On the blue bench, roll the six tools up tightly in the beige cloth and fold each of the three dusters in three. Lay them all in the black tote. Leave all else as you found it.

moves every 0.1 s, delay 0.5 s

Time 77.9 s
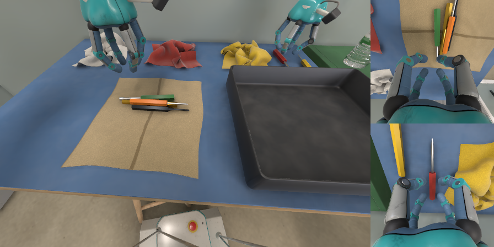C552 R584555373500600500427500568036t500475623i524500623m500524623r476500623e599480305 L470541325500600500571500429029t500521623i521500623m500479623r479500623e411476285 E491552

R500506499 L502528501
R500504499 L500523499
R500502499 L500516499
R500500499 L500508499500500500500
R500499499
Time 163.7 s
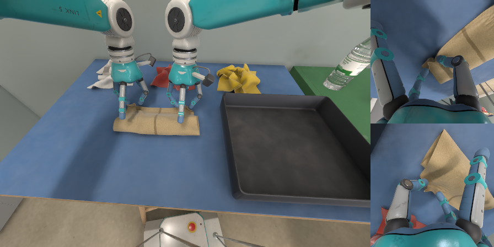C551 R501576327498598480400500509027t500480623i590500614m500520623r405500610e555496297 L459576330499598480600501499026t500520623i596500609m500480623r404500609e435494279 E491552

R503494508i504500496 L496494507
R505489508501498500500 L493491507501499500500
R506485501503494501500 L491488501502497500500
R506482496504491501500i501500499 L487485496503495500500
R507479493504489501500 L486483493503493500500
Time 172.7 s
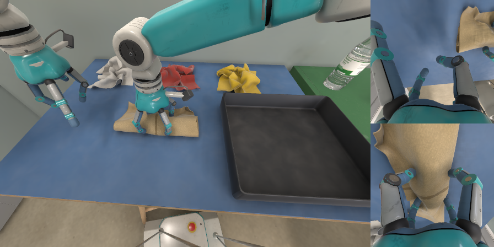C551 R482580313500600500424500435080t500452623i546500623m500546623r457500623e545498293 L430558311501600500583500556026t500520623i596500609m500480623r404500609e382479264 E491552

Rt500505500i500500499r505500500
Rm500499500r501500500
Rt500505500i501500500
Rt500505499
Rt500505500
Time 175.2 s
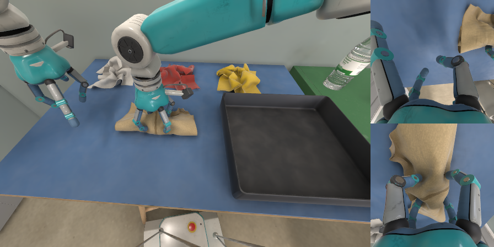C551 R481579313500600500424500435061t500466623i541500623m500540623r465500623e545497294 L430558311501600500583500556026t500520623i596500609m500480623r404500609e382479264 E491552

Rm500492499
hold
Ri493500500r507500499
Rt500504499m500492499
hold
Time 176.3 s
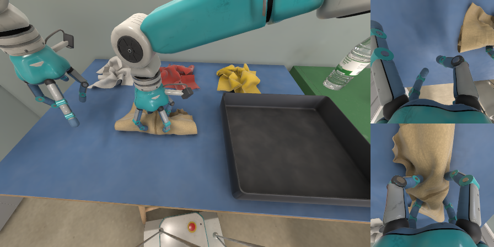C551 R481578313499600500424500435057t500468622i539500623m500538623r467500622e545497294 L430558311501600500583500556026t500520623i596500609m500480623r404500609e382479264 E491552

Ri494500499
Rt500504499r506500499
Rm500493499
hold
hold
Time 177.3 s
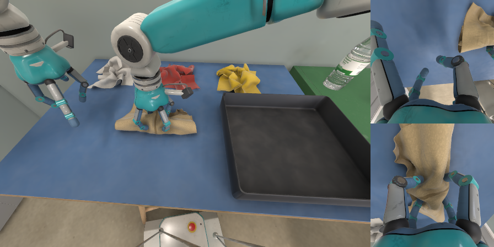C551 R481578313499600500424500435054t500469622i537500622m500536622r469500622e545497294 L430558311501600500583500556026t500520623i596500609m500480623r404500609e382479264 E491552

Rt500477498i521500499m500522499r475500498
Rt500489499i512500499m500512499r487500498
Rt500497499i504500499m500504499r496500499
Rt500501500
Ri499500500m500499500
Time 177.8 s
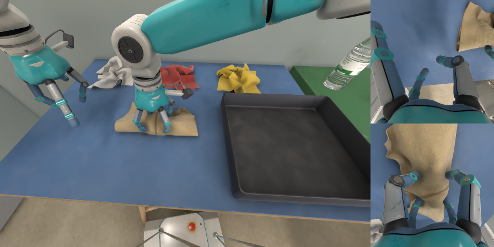C551 R482580313500600500424500435094t500446624i553500624m500554624r448500624e545497293 L430558312501600500583500556026t500520623i596500609m500480623r404500609e382479264 E491552

hold
hold
R500498499
hold
hold
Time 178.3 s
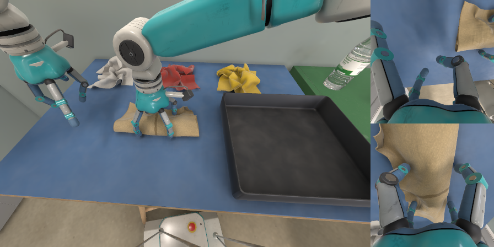C551 R482580313500600500424500435107t500440623i560500623m500560623r440500623e545498293 L430558311501600500583500556026t500520623i596500609m500480623r404500609e382479264 E491552

R500498500
hold
R500498499
hold
R501497499
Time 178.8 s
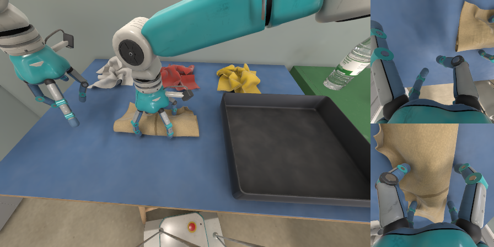C551 R482580313500600500424500435107t500440623i560500623m500560623r440500623e545498293 L430558311501600500583500556026t500520623i596500609m500480623r404500609e382479264 E491552

hold
hold
hold
R500498499
hold
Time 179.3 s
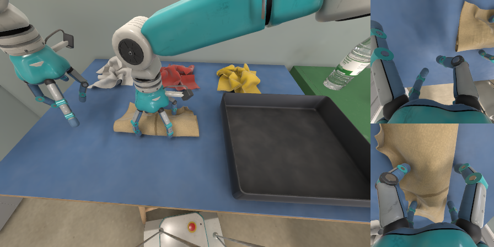C551 R482579313500600500424500435107t500440623i560500623m500560623r440500623e545497293 L430558311501600500583500556026t500520623i596500609m500480623r404500609e382479264 E491552

hold
R500498500
hold
hold
hold
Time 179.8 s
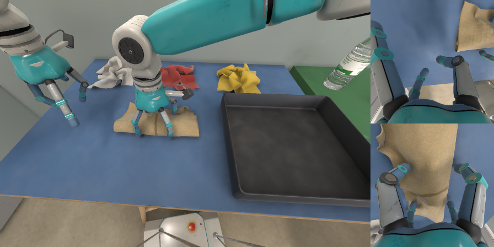C551 R482579313500600500424500435107t500440623i560500623m500560623r440500623e545497294 L430558311501600500583500556026t500520623i596500609m500480623r404500609e382479264 E491552

L499500500500497500500t500508500m500492500
L497501501499493499500t500516500m500484500
L496502501497489498500t500523500m500477500
L495503501496486497500t500526500m500473500
L495503501496484497500t500527500m500472500
L495503502496484497500m500479499
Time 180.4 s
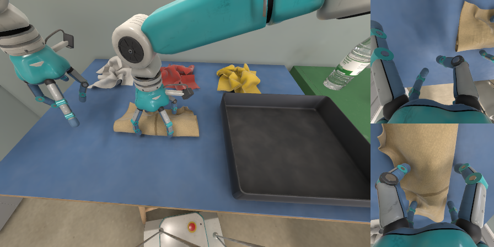C551 R482579313500600500424500435107t500440623i560500623m500560623r440500623e545497294 L430558311501600500583500556026t500520623i596500609m500480623r404500609e382479264 E491552

L495503501496485497500m500487499
L495504501496485497500
L495503502496484497500
L495503501496484497500
L495504501496485497500
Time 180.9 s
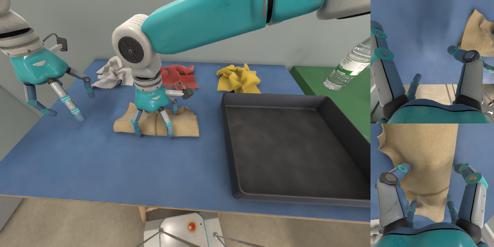C551 R482579313500600500424500435107t500440623i560500623m500560623r440500623e545497294 L427560312506600494566500575094t500555624i596500609m500447624r404500609e381481263 E491552

L495504501496485497500t500501500
L495503501496485497500
L495503501496484497500
L495503501496484497500
L495503502496485497500
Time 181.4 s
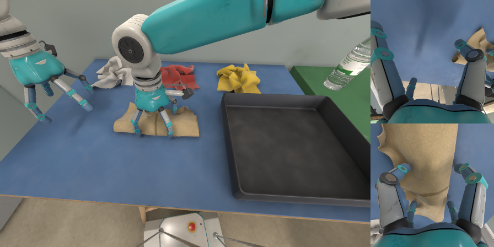C551 R482579313500600500424500435107t500440623i560500623m500560623r440500623e545497294 L425562313515598489541504591109t500561623i596500609m500439623r404500609e381484262 E491552

L495504501496485497500
L495504501496485498500
L495503501496485498500
L496503501497484497500
L495504501497484497500
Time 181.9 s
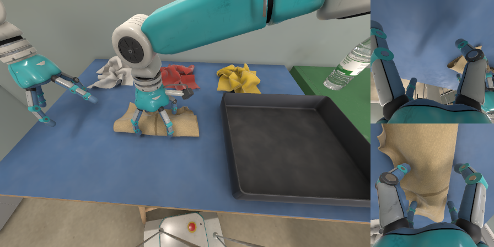C551 R482579313500600500424500435107t500440623i560500623m500560623r440500623e545497294 L422565314524596487513510599110t500562623i596500609m500439623r404500609e381487260 E491552

L494504501496485497500
L495503501496485497500
L496503500496484497500
L495503500496484497500
L495503501496485497500
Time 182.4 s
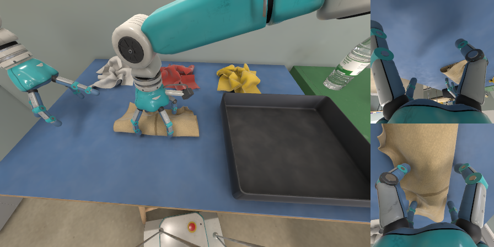C551 R482579313500600500424500435107t500440623i560500623m500560623r440500623e545497294 L419568315533594488484518597110t500562623i596500609m500439623r404500609e380490258 E491552

L495503501496486497500
L496503501497488497500
L497502500498490498500
L498500499498493499500
L499499499
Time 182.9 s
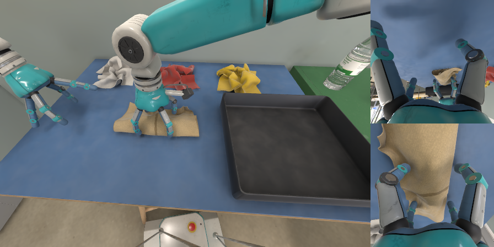C551 R482579313500600500424500435107t500440623i560500623m500560623r440500623e545497294 L417570316542591492458527587110t500562623i596500609m500439623r404500609e380492256 E491552

L500499500500499500500
hold
L500499499
Rt500496500i504500500m500503500r496500500
R500500499
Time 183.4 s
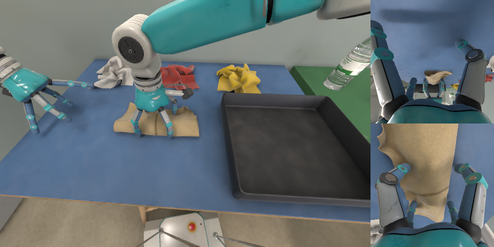C551 R482579313500600500424500435107t500440623i560500623m500560623r440500623e545497294 L415572317546589496444533576110t500562623i596500609m500439623r404500609e379494255 E491552

R500501500m500503500
R500502500
R500503500
R500503500
R501502501
R501502501
R500501500
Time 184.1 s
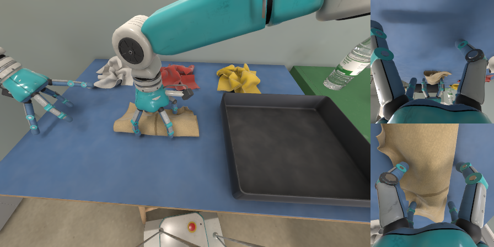C551 R482579313500600500424500435113t500437623i563500623m500563623r437500623e545498293 L415572317546589496443533576110t500562623i596500609m500439623r404500609e379494255 E491552

hold
hold
Rt500507500i495500500m500496500r505500500
Rt500514500i487500500m500488500r513500500
Ri487500500m500488500
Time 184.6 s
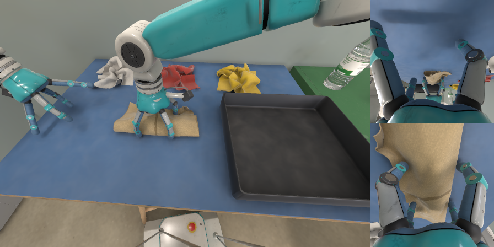C551 R482581314500600500424500435114t500437623i564500623m500563623r436500623e544499292 L415572317546589496443533576110t500562623i596500609m500439623r404500609e379494255 E491552

Ri494500500m500489500r506500500
Rt500503500i494500500m500495500r506500500
Rt500497500i497500500m500498500r503500500
Rt500500501i485500500m500488500r514500500
Rt500510500i474500497m500475497r525500497
Rt500518499i468500494m500469494r531500494
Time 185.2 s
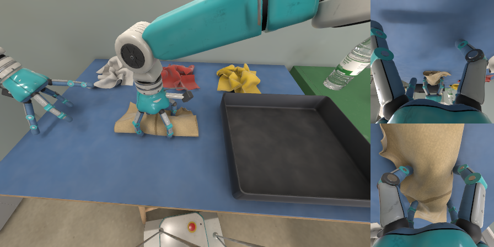C551 R482581313500600500424500435092t500449623i553500623m500554623r447500623e544499292 L415572317546589496443533576110t500562623i596500609m500439623r404500609e379494255 E491552

Rt500516498i475500495m500474495r527500495
Ri480500496m500481496r522500496
Rt500510499i485500498m500486498r518500498
Rt500507500i491500500m500493500r511500499
Rt500505500i493500500m500496500r509500499
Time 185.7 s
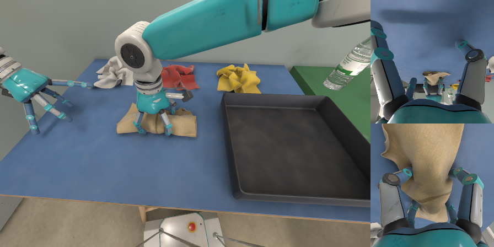C551 R482581314500600500424500435081t500450624i543500623m500544623r455500623e544499292 L415572317546589496443533576110t500562623i596500609m500439623r404500609e379494255 E491552

Rt500504500i495500500m500497501r507500500
Rm500498500
Rt500503500i496500500m500499500r505500500
hold
Rt500502500i497500500m500499500
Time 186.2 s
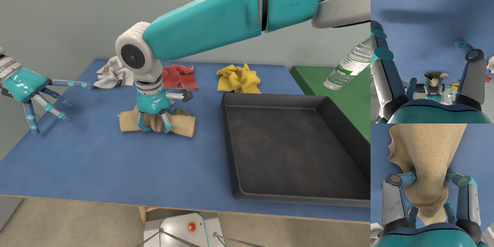C551 R482582314500600500424500435062t500458623i534500622m500532622r464500623e544499292 L415572317546589496443533576110t500562623i596500609m500439623r404500609e379494255 E491552

Rr504500500
Rm500499500
hold
hold
Ri497500499
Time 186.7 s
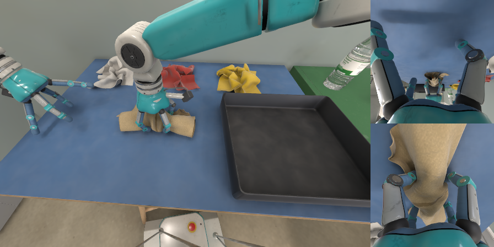C551 R482581314500600500424500435063t500458623i534500623m500534623r464500623e544499292 L415572317546589496443533576110t500562623i596500609m500439623r404500609e379494255 E491552

Rt500498500i502500500m500503500r499500500
Rt500490501i514500501m500515501r487500501
Rt500482500i525500500m500525500r476500500
Rt500482499i525500499m500524499r474500499
Rr475500498
Rm500508499r482500497
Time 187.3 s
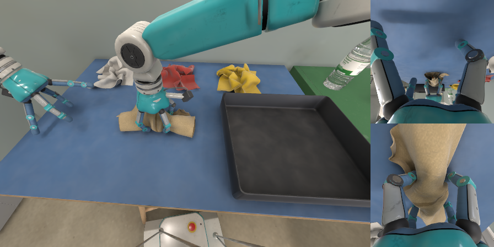C551 R482581314500600500424500435063t500458623i535500623m500534623r465500624e544499292 L415572317546589496443533576110t500562623i596500609m500439623r404500609e379494255 E491552

Rr488500497
Rr500500499
Rr505500501
Rr507500501
Rr504500501
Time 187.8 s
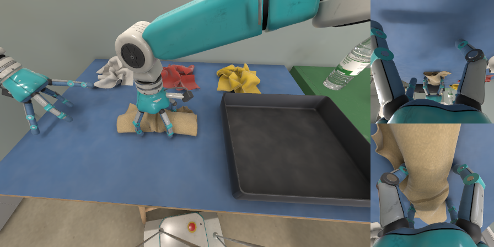C551 R482581314500600500424500435109t500438623i561500623m500560623r437500623e544499292 L415572317546589496443533576110t500562623i596500609m500439623r404500609e379494255 E491552

hold
hold
hold
hold
R500491499e502493504
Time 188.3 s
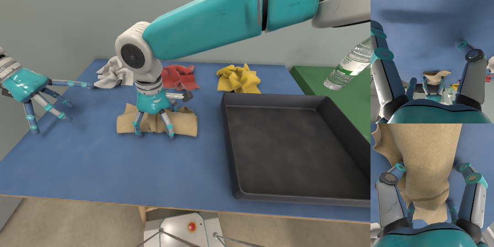C551 R482582314500600500424500435113t500437623i562500623m500563623r436500622e544499292 L415572317546589496443533576110t500562623i596500609m500439623r404500609e379494255 E491552

R501482499e505488508
R503472500e508485512
R505466501
R514469503
R523474505
R529480507
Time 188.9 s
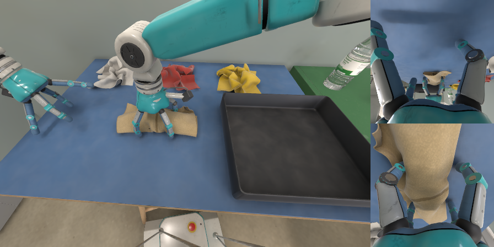C551 R482579314500600500424500435113t500437623i562500623m500563623r436500623e545496294 L415572317546589496443533576110t500562623i596500609m500439623r404500609e379494255 E491552

R532485508
R531489508
R528491506
R521492504
R515494503
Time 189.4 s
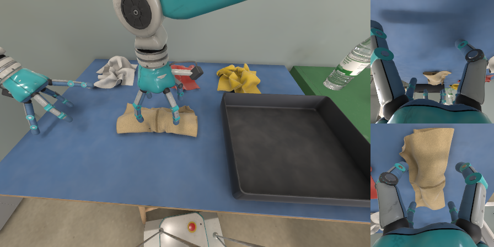C551 R491563316500600500424500435113t500437623i562500623m500563623r437500623e558488301 L415572317546589496443533576110t500562623i596500609m500439623r404500609e379494255 E491552

R508496502
hold
hold
R500499499
hold
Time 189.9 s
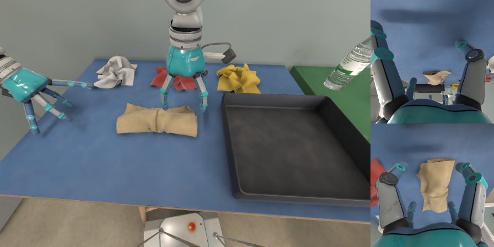C551 R504559319499600500424499435113t500437623i562500623m500563623r437500623e571485303 L415572317546589496443533576110t500562623i596500609m500439623r404500609e379494255 E491552

Rt500499501i506500499m500502500r495500500
Rt500496501i517500496m500505500r486500497
Rt500493500i524500492m500508500r474500490
Rt500492500i527500487m500508500r475500488
Ri519500489
hold
Rr495500496
